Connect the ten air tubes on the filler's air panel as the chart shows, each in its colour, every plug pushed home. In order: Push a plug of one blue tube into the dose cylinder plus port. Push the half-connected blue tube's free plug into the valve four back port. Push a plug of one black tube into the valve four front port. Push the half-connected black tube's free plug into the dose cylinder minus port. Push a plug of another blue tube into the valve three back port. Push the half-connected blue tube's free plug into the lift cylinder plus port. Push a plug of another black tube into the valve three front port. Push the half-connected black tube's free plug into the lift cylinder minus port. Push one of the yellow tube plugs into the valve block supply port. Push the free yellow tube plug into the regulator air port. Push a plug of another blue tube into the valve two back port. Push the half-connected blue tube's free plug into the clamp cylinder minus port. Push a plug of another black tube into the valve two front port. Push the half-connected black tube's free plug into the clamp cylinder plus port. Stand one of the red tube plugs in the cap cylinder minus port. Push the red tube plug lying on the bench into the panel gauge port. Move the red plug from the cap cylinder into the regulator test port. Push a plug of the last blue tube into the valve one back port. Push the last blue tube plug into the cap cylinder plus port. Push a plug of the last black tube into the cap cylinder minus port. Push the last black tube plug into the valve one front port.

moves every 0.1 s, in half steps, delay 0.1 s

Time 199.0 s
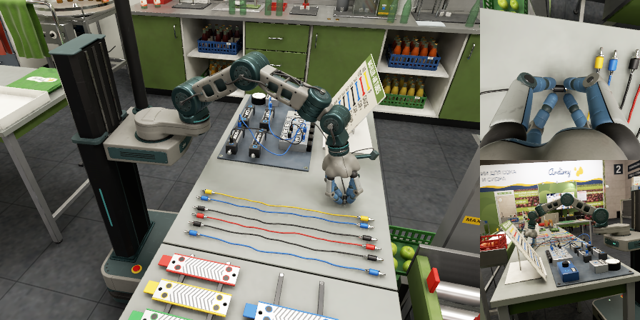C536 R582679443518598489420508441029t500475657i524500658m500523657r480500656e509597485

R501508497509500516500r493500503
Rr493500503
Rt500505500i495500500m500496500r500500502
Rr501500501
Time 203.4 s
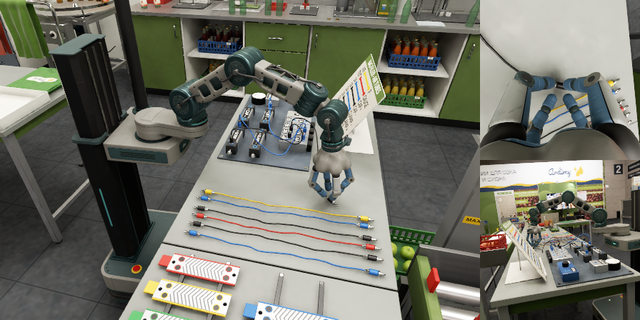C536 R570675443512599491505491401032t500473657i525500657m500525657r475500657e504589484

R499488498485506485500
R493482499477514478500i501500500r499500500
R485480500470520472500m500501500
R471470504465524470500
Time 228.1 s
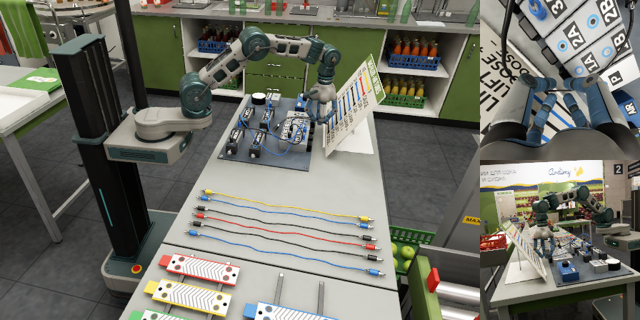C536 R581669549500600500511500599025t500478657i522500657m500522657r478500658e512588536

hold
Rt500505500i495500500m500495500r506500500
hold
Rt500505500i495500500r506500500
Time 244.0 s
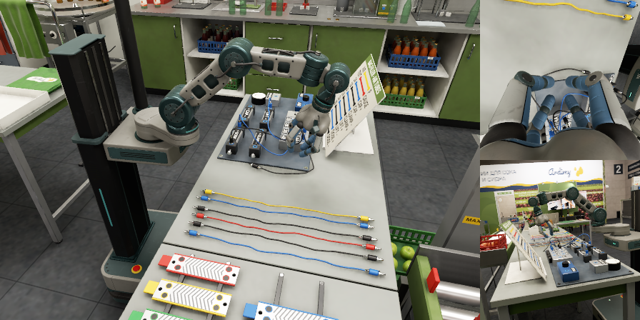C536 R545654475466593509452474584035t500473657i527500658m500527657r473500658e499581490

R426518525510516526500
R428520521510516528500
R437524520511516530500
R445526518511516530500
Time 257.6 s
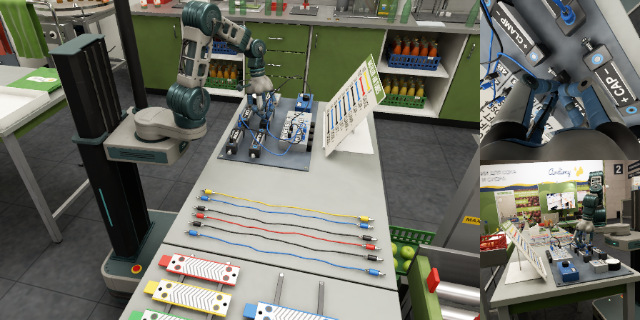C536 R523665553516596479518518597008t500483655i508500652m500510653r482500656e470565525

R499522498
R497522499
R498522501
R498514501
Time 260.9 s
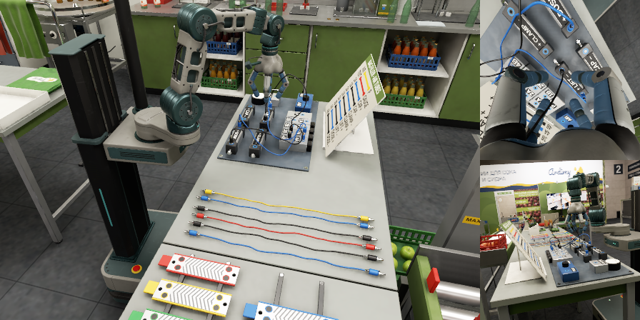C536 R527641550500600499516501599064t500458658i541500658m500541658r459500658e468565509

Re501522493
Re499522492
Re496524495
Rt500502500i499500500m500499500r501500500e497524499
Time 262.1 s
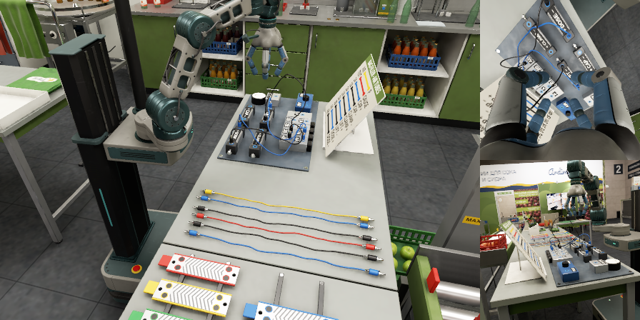C536 R522612545502600499509501600061t500460658i540500658m500540658r460500658e465568505

R442478414494466496500e431472439
R442510405494466496500i499500500m500499500r501500500
R448534405498466501500
R450546404506468508500t500502500i498500500m500498500r502500500
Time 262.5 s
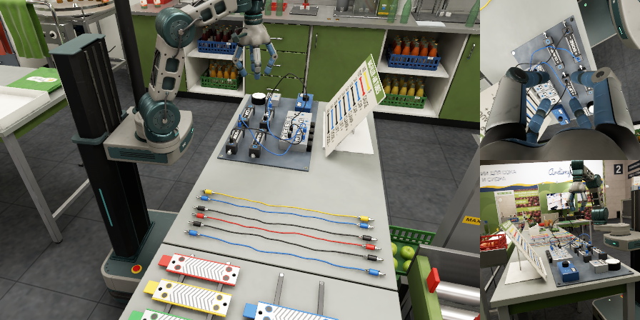C536 R511612525506600496484505599060t500460658i540500658m500540658r460500658e450564492

R459542420508474512500t500504499i495500499m500495499r506500499
R475532445505484511500t500510497i484500495m500485495r516500495
R486524465504490509500t500504499i493500498m500493498r507500498e494488505
R487520471504492509500t500509498i486500496m500487496r513500496e508492518
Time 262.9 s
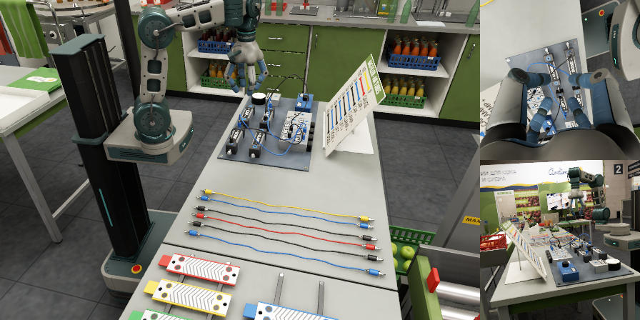C536 R504619512499600501470499595043t500468656i529500655m500530655r471500655e442561487

R485520472504492509500t500496502i507500503m500506503r493500503e515498519
R484518470502492510500t500497502i504500503m500505503r496500503e517500508
R480528450505488515500t500498501i503500502m500503502r497500502e525500497
R474546426509482525500t500505498i493500498m500494498r507500498e536500493
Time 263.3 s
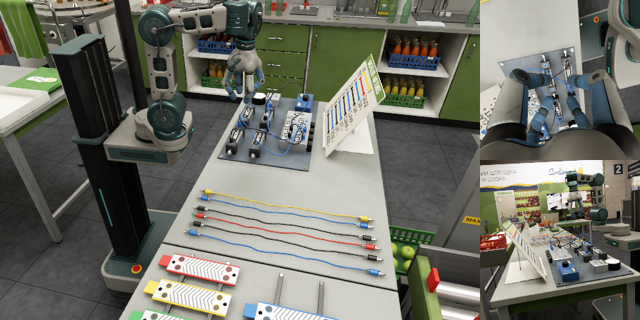C536 R501623505491600504463493593048t500466657i532500657m500532657r468500657e445561489

R466556410510480533500t500505500i497500500m500496500r503500500e544504487
R464558404512480536500i498500501m500497501r502500501e548506476
R465560408511484539500t500502501i500500501r500500501e553512461
R465562408510490542500i497500499m500498499r503500499e561524444
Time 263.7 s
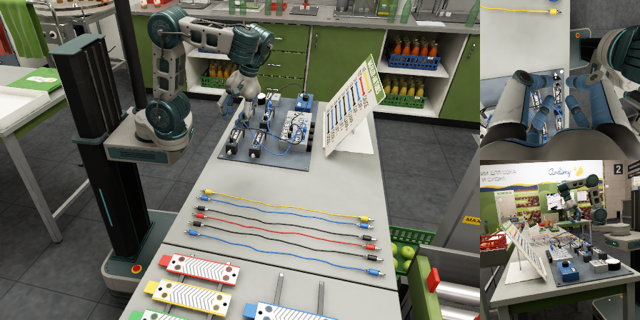C536 R493636485465593511455473585038t500471657i528500657m500528657r472500657e455563483

R467564412511496543500t500509497i486500495m500487495r514500495e569536434
R470564419511498543500t500503499i494500498m500494498r506500498e576546431
R473562431507498541500t500508497i489500496m500488496r512500496
R478560446506500537500t500496502i508500503m500507503r492500503
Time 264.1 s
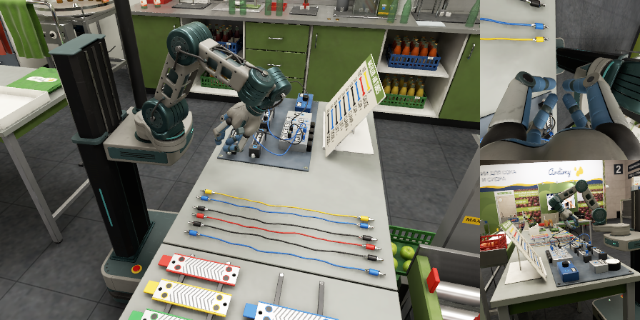C536 R485649468438576517465453581024t500477655i519500654m500520654r481500654e471572469

R483554462504500529500i508500503r492500503
R492548477503498521500
R497532488500498511500
R500514496
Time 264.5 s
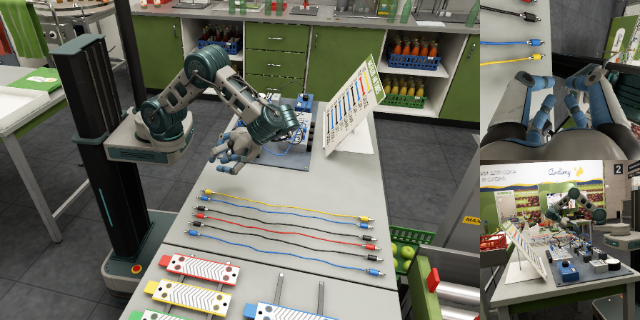C536 R483659462426564520474445579035t500473657i526500657m500527657r474500657e479582461

R500502500
hold
hold
hold
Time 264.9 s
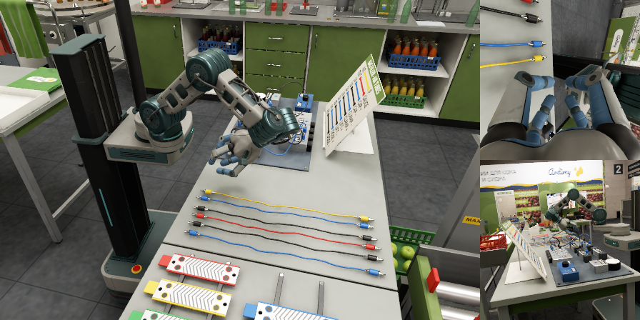C536 R483659462426564519473445579035t500473657i527500657m500527657r473500657e479583461

R487510482499500503500
R475524463501498506500
R467538456502498510500e489544461
R467548460503498512500e489554461
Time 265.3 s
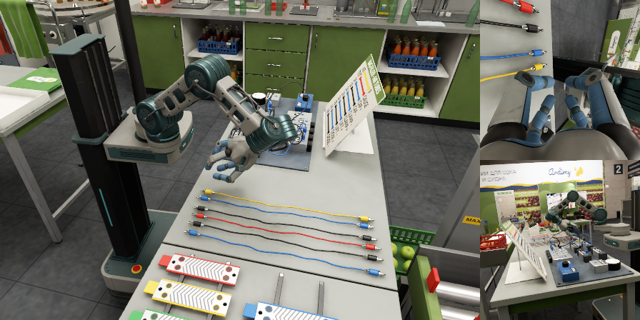C536 R478664456423561519475444579035t500473657i527500657m500527657r473500657e478588456

R473554475501498508500e489556470
R483556486
R491544495
R496532500t500505500i496500500m500496500r504500500
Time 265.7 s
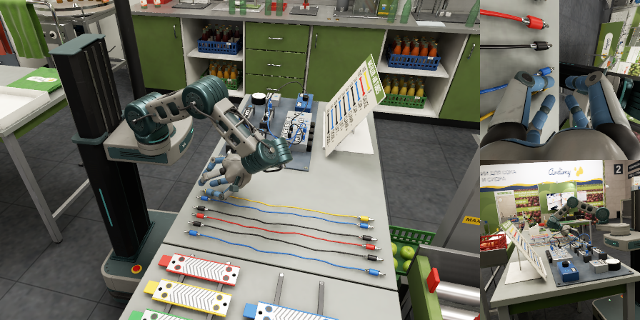C536 R474675452420557519477442578035t500473657i527500657m500527657r473500657e477600450

R501522502
R500516500500500500500t500505500i496500500m500495500r505500500
R500512500t500505500i496500500m500495500r504500500
R500514500t500499500i496500500m500495500r498500501e494512501
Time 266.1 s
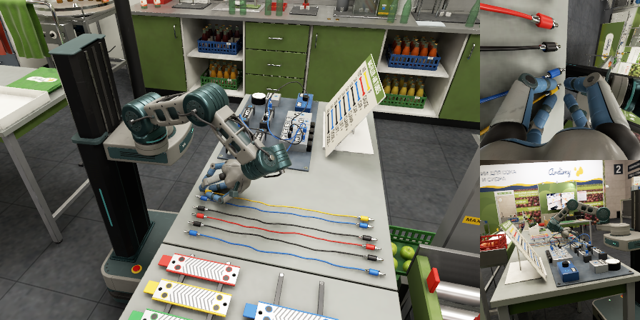C536 R474678452420557518476442578023t500480657i523500657m500522657r480500656e477603450

Rt500497501i496500500m500495500
Ri496500500m500495500
Rt500500501i498500499m500498499r500500501
Rt500505498i491500495m500492495r507500497
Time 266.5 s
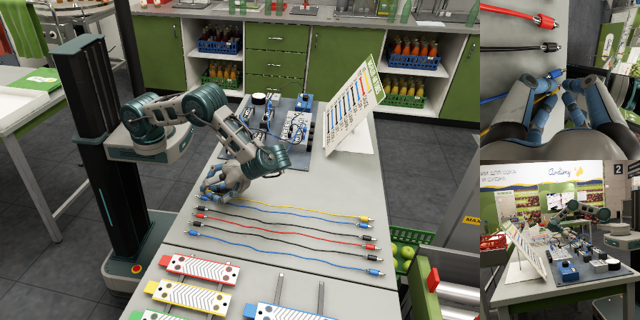C536 R474678452420558518476443578017t500481656i518500657m500517657r481500656e476603450

Rt500509496i485500492m500485492r514500494
Rt500511495i484500491m500485491r516500492
R499498503i490500494m500489494
R499474503
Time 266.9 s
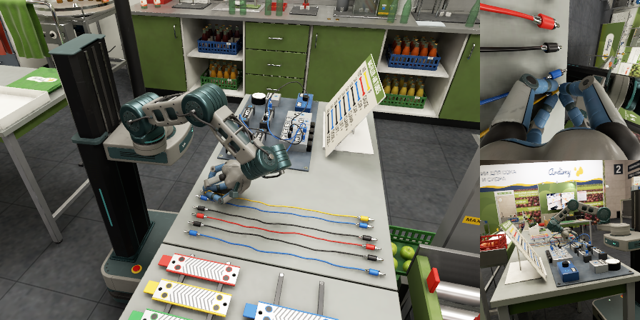C536 R474678452420558518476443578009t500481656i510500653m500509653r481500656e476603450

R499466503
R500478500t500507497i497500499m500497499r510500496
Rt500503499i502500501m500502501r506500498
R500500500
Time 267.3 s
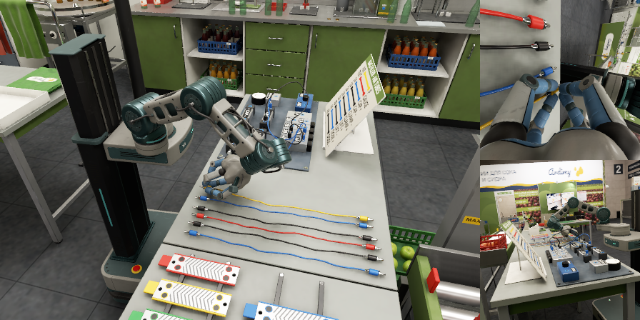C536 R474674452420558519476442578010t500481656i511500653m500510654r480500656e476598451

hold
hold
hold
R500498500
R500496500
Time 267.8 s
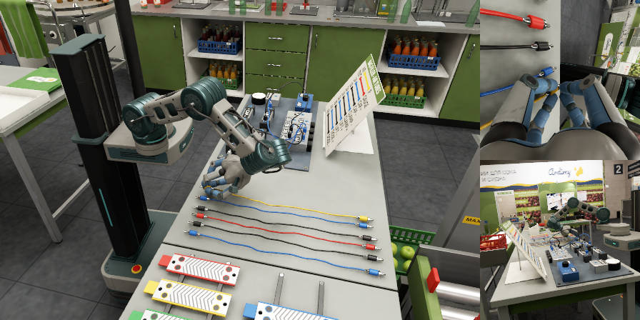C536 R474674452420557519477442578012t500481657i513500654m500512654r480500656e476598451

hold
hold
hold
R502474504
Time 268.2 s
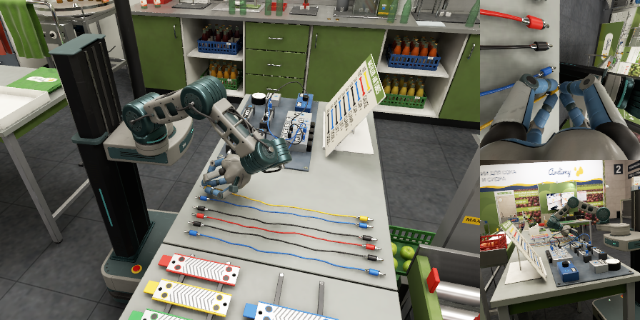C536 R474673452420557519477442578012t500481657i513500654m500512654r480500656e476598451

R503448512499504498500
R506426532498510495500
R512416552497514493500t500506497i497500498m500497498r509500496
R519416572497516488500t500507497i495500498m500495498r511500495
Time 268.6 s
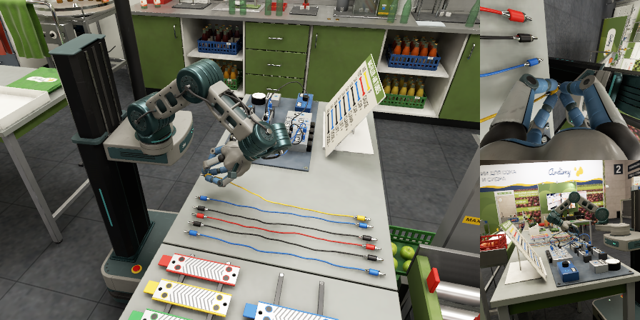C536 R475659458424561522479444580012t500481657i513500654m500512654r480500656e473582458

R527424589494516481500t500508496i493500497m500493497r513500494
R533434597490518472500t500509495i492500496m500492496r514500493
R539442601486520465500t500511495i491500495m500491495r516500492
R547450604482520460500t500511495i491500495
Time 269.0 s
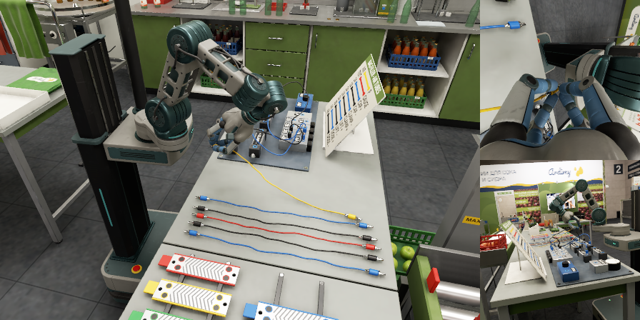C536 R482645478441577526480455587009t500482656i511500653m500510653r481500656e464565481

R553456603479520457500r516500492
R558460601477520458500m500491495
R564464598476520460500
R570470598475520463500
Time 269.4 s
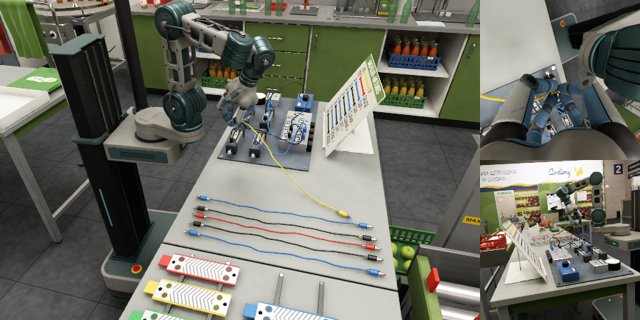C536 R495636500472594517482477596009t500482656i510500653m500509653r481500656e451561507

R572476593475520465500
R573482584477518469500e454510525
R574486576478516470500e479508512
R578488577479516472500e512500512
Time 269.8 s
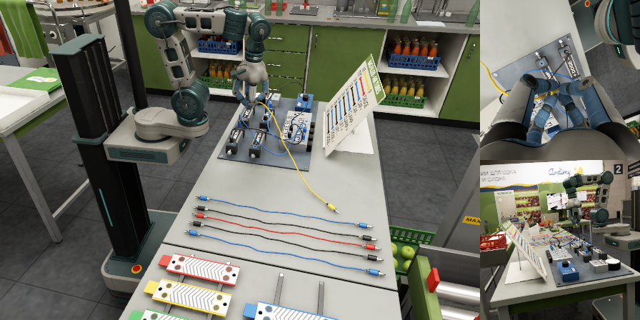C536 R511632518496600502492497600009t500482656i510500653m500509653r481500656e442563514

R582490579477518473500
R588496583476518476500
R592504584475518478500
R594510583477518482500
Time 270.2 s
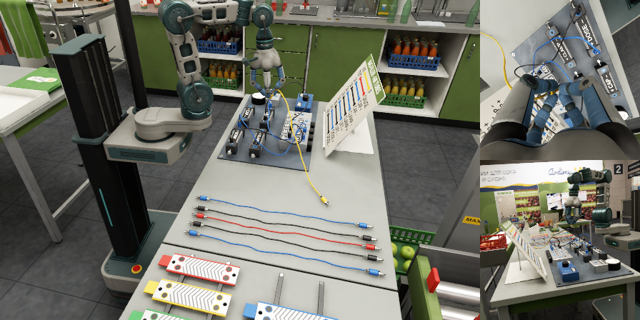C536 R530631535512598486507513599009t500482656i510500653m500509653r481500656e455561524

R593516581479518483500
R591526582479518483500
R591534580480516485500
R585542578481514487500
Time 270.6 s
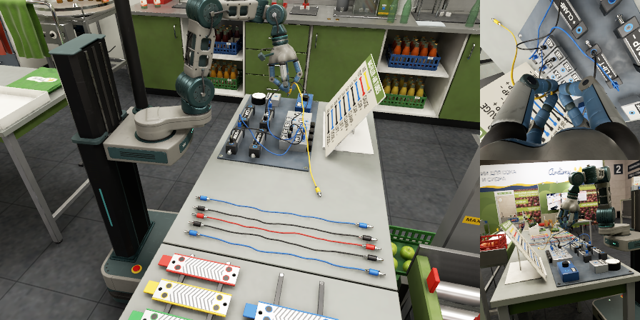C536 R549635552520593470521525594009t500482656i510500653m500509653r481500656e476565547

R580552576481512487500
R564558565479508487500
R550562552480502489500
R533560535482500490500
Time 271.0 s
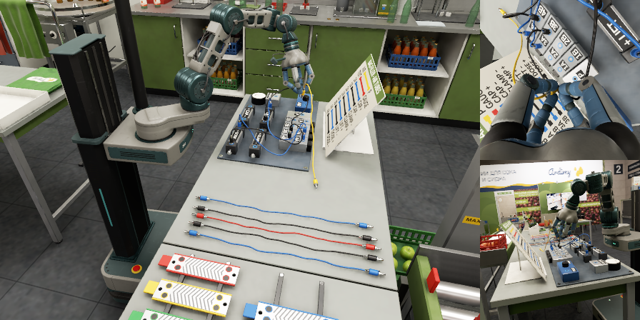C536 R563647566525587457530536589009t500482656i510500653m500509653r482500656e490578569

R520554520484500489500
R509538511490498492500
hold
Rt500509496i493500496m500493496r514500493
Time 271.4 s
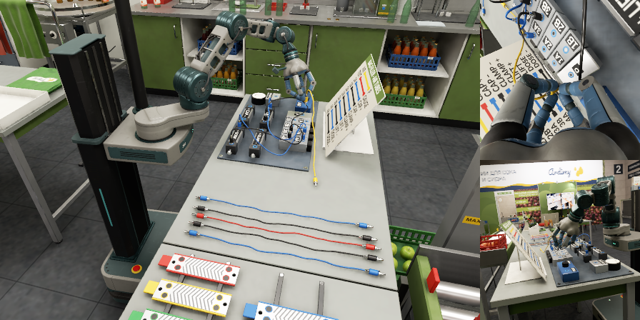C536 R566654569530582450531541586009t500482656i510500653m500509653r482500656e492583574

Rt500505498i499500500m500499500r508500497
Rt500504498i501500500m500501500r506500497
hold
R500502500t500505498i499500500r507500497
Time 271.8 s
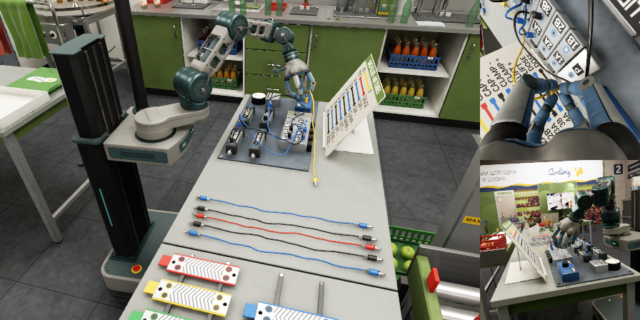C536 R566654569530582451531541586011t500481657i512500654m500511654r481500656e492583574

R497514499
R497528497
R496532495
R496528495501500502500
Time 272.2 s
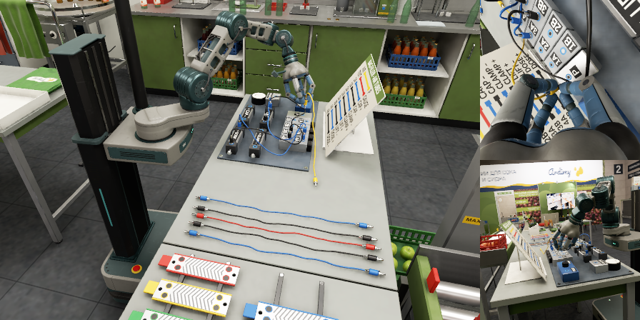C536 R565659569530581450531541586012t500481657i512500654m500512654r481500656e492583573

R497516499
hold
hold
hold
R497508497
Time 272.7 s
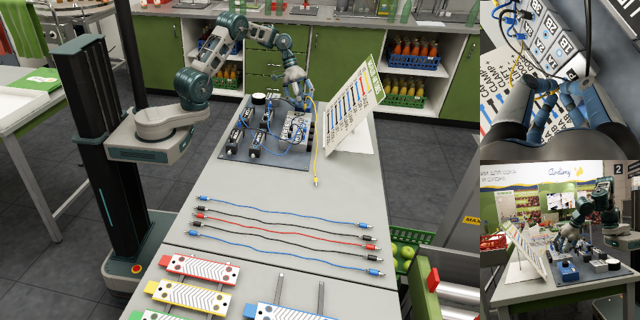C536 R565661569529582451531541586012t500481657i512500654m500512654r481500656e492583573

R495516498i497500498m500497499r509500496
R495516498t500506497
R499510498
R499506498
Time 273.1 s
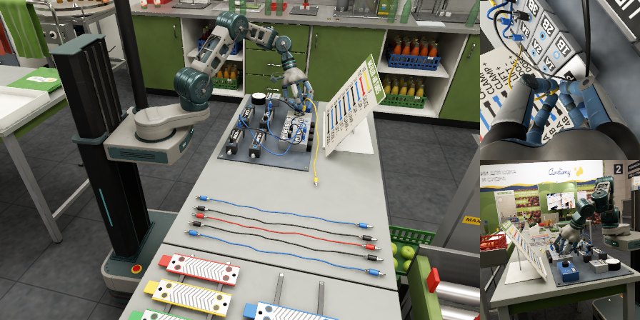C536 R564664568529582451531541586011t500481657i511500654m500511654r481500656e492583573

R500506500
R500506500
R500506500
R500506500
